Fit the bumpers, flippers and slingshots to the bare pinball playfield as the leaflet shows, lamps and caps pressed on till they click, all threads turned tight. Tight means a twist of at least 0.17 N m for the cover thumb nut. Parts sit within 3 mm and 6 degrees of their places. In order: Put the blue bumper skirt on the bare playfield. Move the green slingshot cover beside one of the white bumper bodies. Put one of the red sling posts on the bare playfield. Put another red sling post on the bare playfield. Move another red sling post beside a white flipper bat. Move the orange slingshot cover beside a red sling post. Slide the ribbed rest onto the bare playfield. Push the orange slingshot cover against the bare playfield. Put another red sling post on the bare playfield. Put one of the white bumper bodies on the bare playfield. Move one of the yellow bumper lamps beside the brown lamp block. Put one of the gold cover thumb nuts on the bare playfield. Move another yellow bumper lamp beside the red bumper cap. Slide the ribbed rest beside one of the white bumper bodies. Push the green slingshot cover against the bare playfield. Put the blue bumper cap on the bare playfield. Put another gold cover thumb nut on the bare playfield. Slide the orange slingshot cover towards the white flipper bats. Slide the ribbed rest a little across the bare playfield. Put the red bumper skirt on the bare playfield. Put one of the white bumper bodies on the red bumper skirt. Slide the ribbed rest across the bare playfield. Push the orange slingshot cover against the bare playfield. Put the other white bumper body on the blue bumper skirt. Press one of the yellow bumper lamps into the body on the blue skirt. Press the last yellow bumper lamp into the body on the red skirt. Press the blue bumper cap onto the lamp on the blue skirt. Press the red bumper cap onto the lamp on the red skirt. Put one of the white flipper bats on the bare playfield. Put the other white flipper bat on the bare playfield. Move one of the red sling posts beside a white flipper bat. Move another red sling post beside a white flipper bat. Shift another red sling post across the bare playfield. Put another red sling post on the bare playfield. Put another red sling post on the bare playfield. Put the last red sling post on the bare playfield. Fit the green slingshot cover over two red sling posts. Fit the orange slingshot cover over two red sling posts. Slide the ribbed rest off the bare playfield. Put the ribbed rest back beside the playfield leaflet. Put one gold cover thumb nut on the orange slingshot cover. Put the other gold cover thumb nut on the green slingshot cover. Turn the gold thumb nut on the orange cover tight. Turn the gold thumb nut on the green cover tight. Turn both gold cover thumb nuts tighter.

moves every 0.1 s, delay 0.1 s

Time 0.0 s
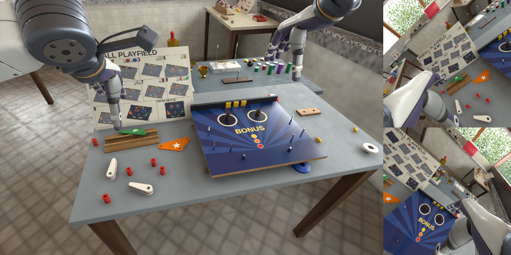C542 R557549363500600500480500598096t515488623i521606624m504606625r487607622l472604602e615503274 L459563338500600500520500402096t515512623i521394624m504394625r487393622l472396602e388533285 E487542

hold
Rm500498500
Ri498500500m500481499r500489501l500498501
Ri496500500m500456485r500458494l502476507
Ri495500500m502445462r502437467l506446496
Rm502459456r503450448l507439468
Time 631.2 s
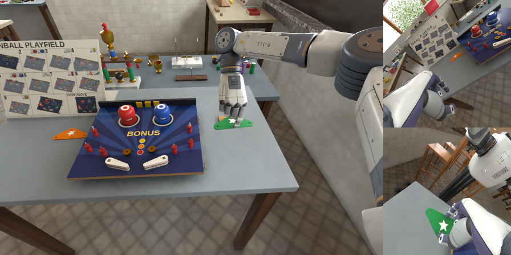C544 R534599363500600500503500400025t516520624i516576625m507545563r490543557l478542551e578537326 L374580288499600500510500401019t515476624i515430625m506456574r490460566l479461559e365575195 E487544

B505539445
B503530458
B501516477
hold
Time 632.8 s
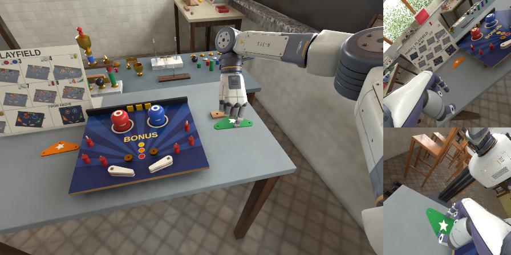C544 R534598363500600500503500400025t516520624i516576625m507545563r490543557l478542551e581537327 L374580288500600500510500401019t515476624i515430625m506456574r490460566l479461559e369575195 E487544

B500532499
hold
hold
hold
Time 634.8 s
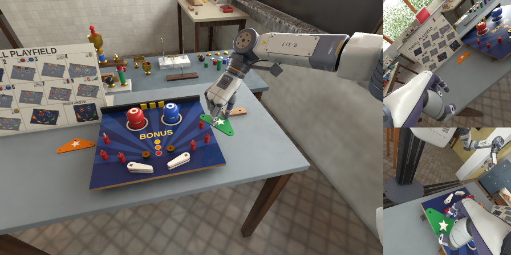C544 R523599362500600500417500445025t516520624i516576625m507545563r490543557l478542551e593535319 L374580288500600500510500401019t515476624i515430625m506456574r490460566l479461559e366575195 E487544

R485499498500537500500
R485500497500538501500
R485500497501538501500
R486500498501538501500
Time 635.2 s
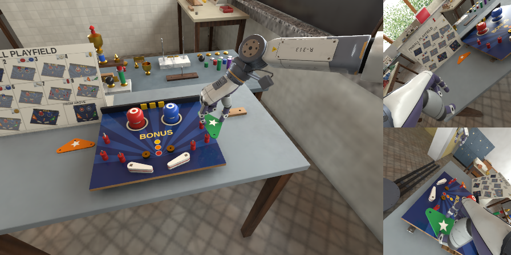C544 R516599361500600500400500499025t516520624i516576625m507545563r490543557l478542551e599531314 L374580288500600500510500401019t515476624i515430625m506456574r490460566l479461559e366575195 E487544

R486500498501537500500e502476490
R487502498500535500500e493470492
R488505498500530500500
R492510499500519501500
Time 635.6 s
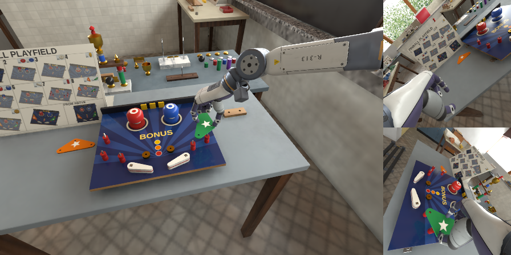C544 R512600360500600500408500538025t516520624i516576625m507545563r490543557l478542551e597520311 L374580288500600500510500401019t515476624i515430625m506456574r490460566l479461559e366576195 E487544

R495514499
R499512500500502500500
hold
R500501500
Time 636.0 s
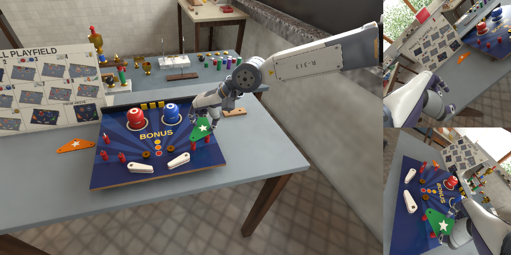C544 R510604360500600500411500545025t516520624i516576625m507545563r490543557l478542551e593517311 L374580288500600500510500401019t515476624i515430625m506456574r490460566l479461559e366575195 E487544

hold
hold
R500501502498500501500
R499501503496499501500
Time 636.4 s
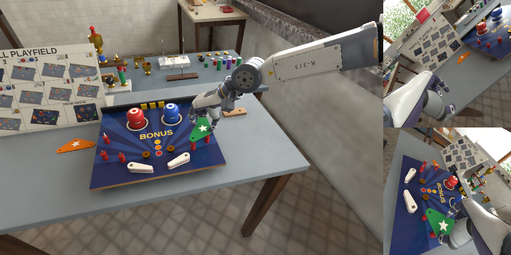C544 R510604360499600498411500545025t516520624i516576625m507545563r490543557l478542551e594518312 L374580288500600500510500401019t515476624i515430625m506456574r490460566l479461559e366575195 E487544

R500503503496499501500
R500504501
R500507500
R500508500
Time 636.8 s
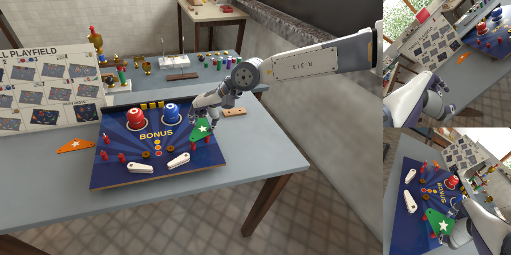C544 R510606361499600496410501544025t516520624i516576625m507545563r490543557l478542551e595521313 L374580288500600500510500401019t515476624i515430625m506456574r490460566l479461559e366575195 E487544

R500509500
R500508500
R500507500
R500506500
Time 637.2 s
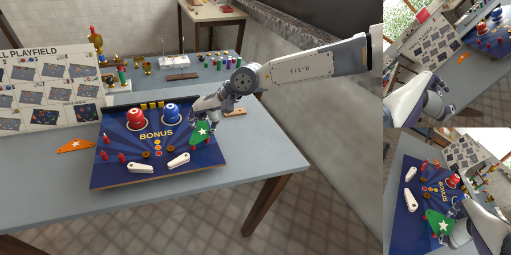C544 R510609361498600496410501544025t516520624i516576625m507545563r490543557l478542551e594522314 L374580288500600500510500401019t515476624i515430625m506456574r490460566l479461559e366575195 E487544

R500504500
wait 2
Rr500500499
Rt500512498i501487498m500499502r500499501l501499501
Rt500501500i500497500m500499506r500496504l500500503
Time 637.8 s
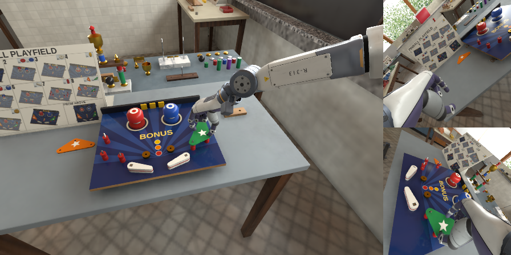C544 R510610361499600496410501544025t516520624i516576625m507544564r490542557l479541552e594523314 L374580288500600500510500401019t515476624i515430625m506456574r490460566l479461559e366575195 E487544

Rt499494500i499504500m500497509r500498508l500498504
Rt499493500i499505500m500499508r500499507l501498507
Rt499493500m500500506l501498505
Rt500497500r500500502
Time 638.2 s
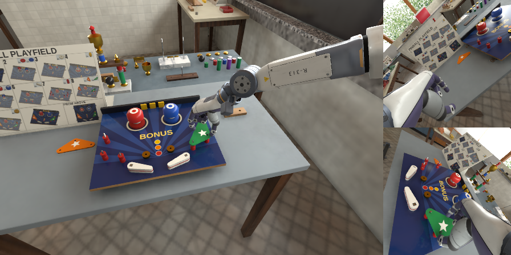C544 R510610361499600496410501544032t515514624i515580625m507543573r490540565l479539558e594523314 L374580288500600500510500401019t515476624i515430625m506456574r490460566l479461559e366575195 E487544

Rr500500501l500500501
Rr500500501
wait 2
R500499500
R500498500
R500496500
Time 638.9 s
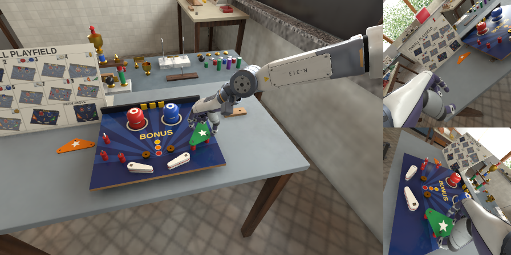C544 R510609361499600496410501544034t515513624i515581625m507543574r490540566l479539559e594522314 L374580288500600500510500401019t515476624i515430625m506456574r490460566l479461559e366575195 E487544

R500494500
R500492500
R500490499
R500484499
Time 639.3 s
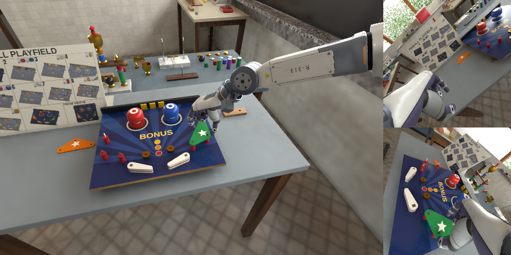C544 R510606361499600496410501544034t515513624i515581625m507543574r490540566l479539559e594521313 L374580288500600500510500401019t515476624i515430625m506456574r490460566l479461559e366575195 E487544

R500478500
R500479500
R500485500
hold
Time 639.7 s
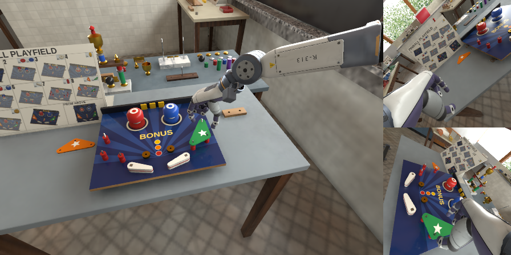C544 R510599361499600496410501544034t515513624i515581625m507543574r490540566l479539559e596519311 L374580288500600500510500401019t515476624i515430625m506456574r490460566l479461559e366575195 E487544

R500498501
hold
hold
hold
B500503500
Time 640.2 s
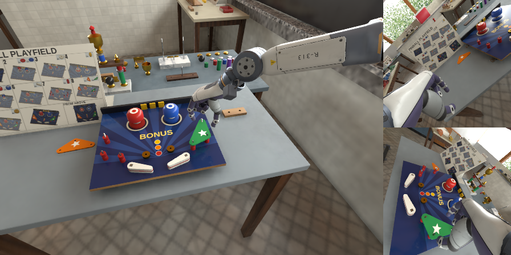C544 R510599361499600496410501544034t515513624i515581625m507543574r490540566l479539559e596518311 L374580288500600500510500401019t515476624i515430625m506456574r490460566l479461559e366575195 E487544

B500514500
B500530500
B500546500
B500556500
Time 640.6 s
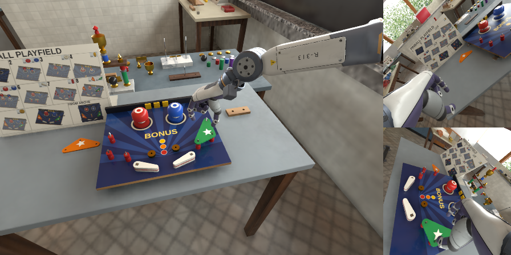C544 R510599361498600496410500544034t515513624i515581625m507543574r490540566l479539559e594519311 L373580288499600500510500401019t515476624i515430625m506456574r490460566l479461559e365575194 E487544

R496499499 B500561500
B500558500
B500551500
B500540500
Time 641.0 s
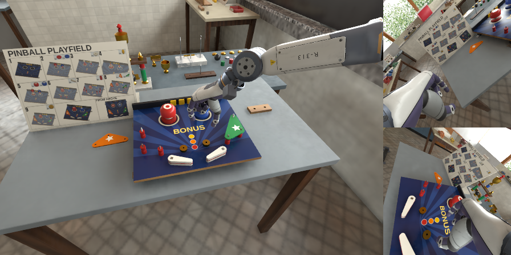C544 R510598361499600496410501544034t515513624i515581625m507543574r490540566l479539559e596518311 L374581288500600500510500401019t515476624i515430625m506456574r490460566l479461559e366576195 E487544

B500524500
hold
hold
hold
